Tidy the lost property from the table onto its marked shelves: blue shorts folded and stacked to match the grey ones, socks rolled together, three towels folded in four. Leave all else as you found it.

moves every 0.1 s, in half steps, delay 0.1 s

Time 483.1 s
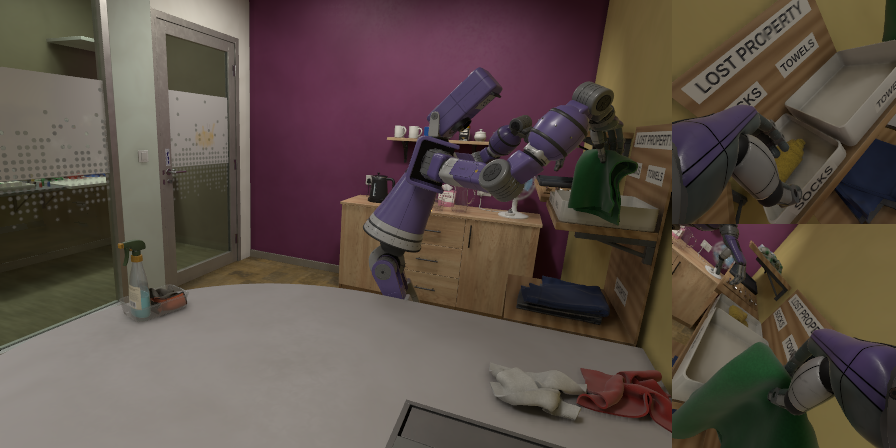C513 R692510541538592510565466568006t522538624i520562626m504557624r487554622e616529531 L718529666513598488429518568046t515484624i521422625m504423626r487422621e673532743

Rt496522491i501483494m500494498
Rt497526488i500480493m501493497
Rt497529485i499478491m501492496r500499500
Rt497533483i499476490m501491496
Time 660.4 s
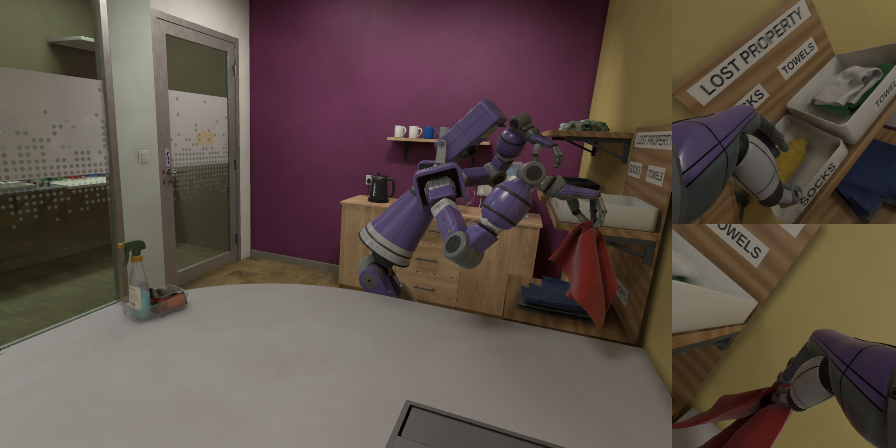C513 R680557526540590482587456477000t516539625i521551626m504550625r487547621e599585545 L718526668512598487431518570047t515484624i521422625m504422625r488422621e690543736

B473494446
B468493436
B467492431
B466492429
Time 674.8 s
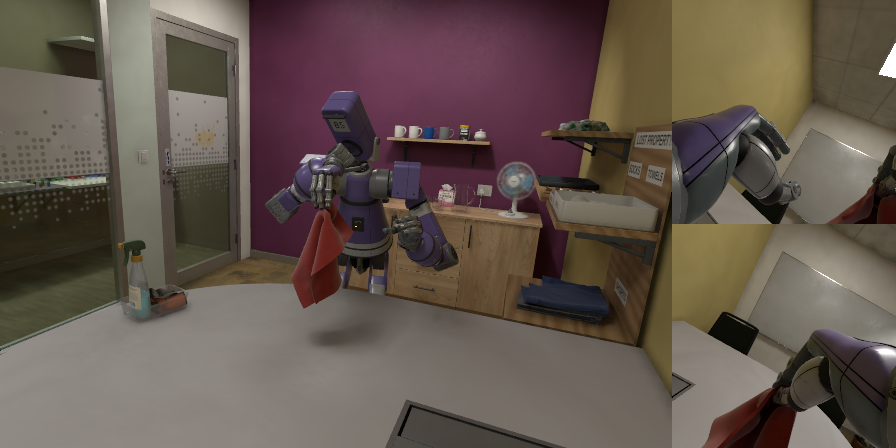C513 R495549516493586449467450420000t514540625i521551626m504551627r487547621e457565595 L542566534428494431440555558038t515480624i521427625m504427625r488426622e610616630

L419504499511486513500
L421504498511486513500e390524484
L427504492510488511500e409510477
L440500481e442498468
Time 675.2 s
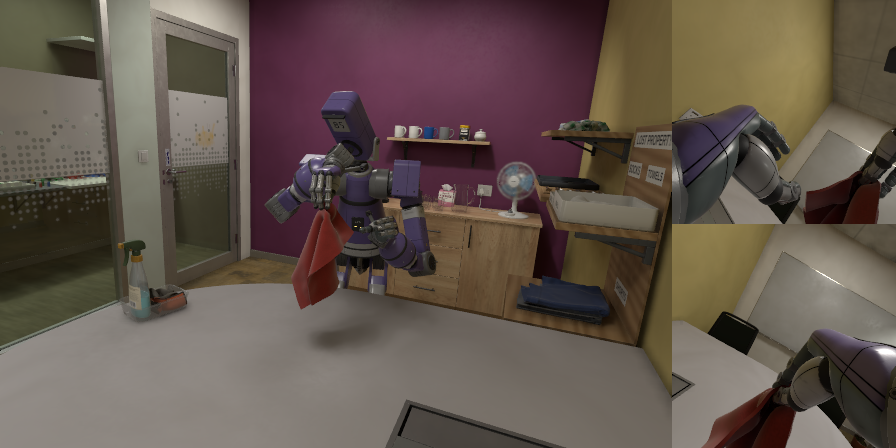C513 R495549516493586449466450420000t514540625i521551626m504551627r487547621e457565595 L525567534436493423429544555038t515480624i521427625m504427625r488426622e588623625

L455500469e472488457
L462500465e487480452
L464500464t500499500i500501500r500501500e490478453
L472500470e489482464
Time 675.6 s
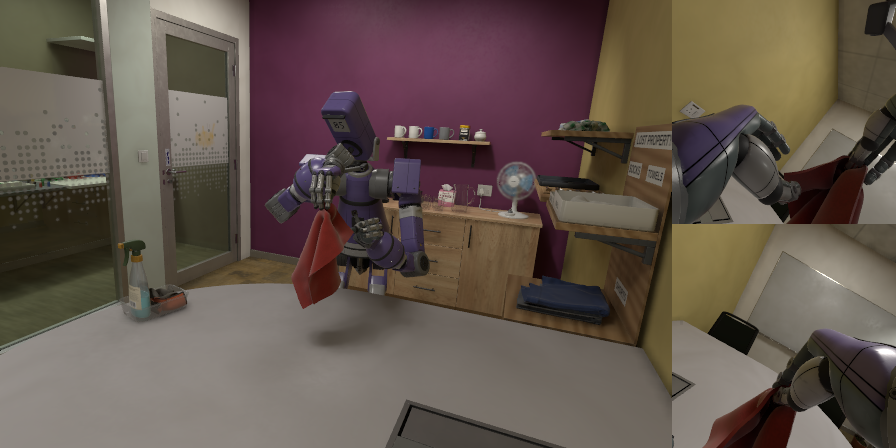C513 R495549516493586449467450420000t514540625i521551626m504551627r487547621e457565595 L515567527438493422427542554038t515480624i521427625m504427625r488426622e579621617

L477500472t500498500r500501500e496480465
L478498474t500494499i500503500m500502500r500501500e501476461
L483498476t500499500i500501500m500501500e503478465
Lt500501500e502488480
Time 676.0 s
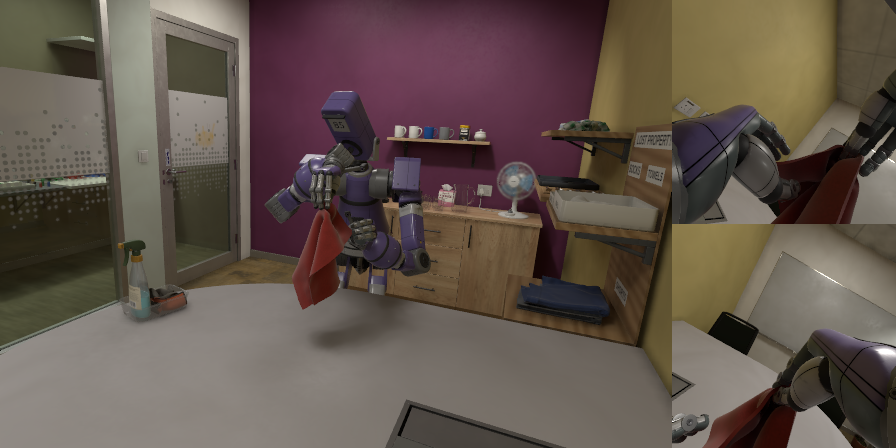C513 R495549516493586449467450420000t514540625i521551626m504551627r487547621e457565595 L510567521438493422427542554032t515476624i521429625m504428625r488427621e578616608

Li500499500
hold
hold
hold
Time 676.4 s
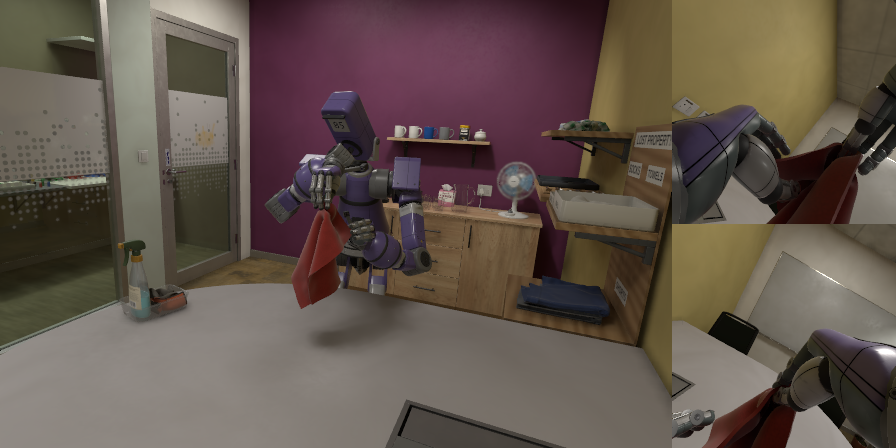C513 R495549516493586449467450420000t514540625i521551626m504551627r487547621e457565595 L509567521437493422428542555035t515478624i521428625m504428625r488427621e578615606

hold
hold
hold
hold
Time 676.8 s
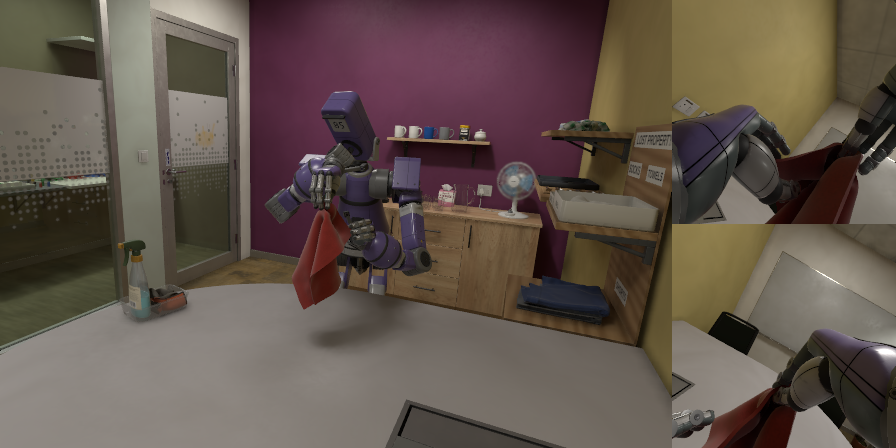C513 R495549516493586449467450420000t514540625i521551626m504551627r487547621e457565595 L509567521437493422428542555035t515478624i521428625m504428625r488427621e578615606

hold
hold
hold
hold
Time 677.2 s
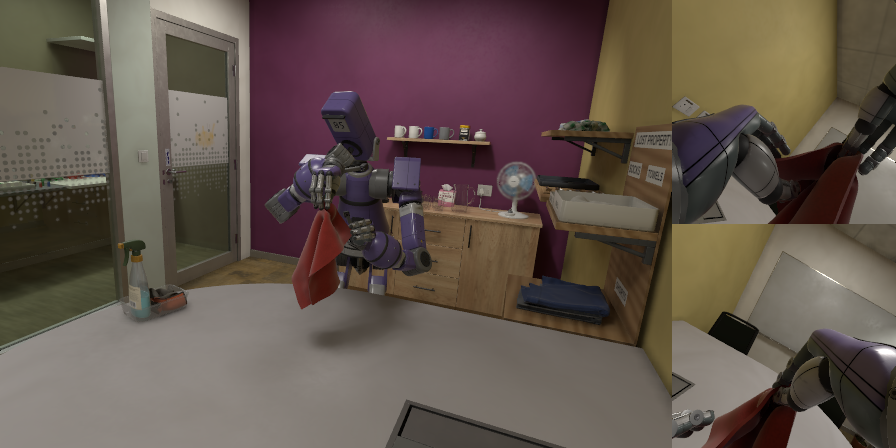C513 R495549516493586449467450420000t514540625i521551626m504551627r487547621e457565595 L509567521437493422428542555035t515478624i521428625m504428625r488427621e578615606

hold
hold
hold
hold
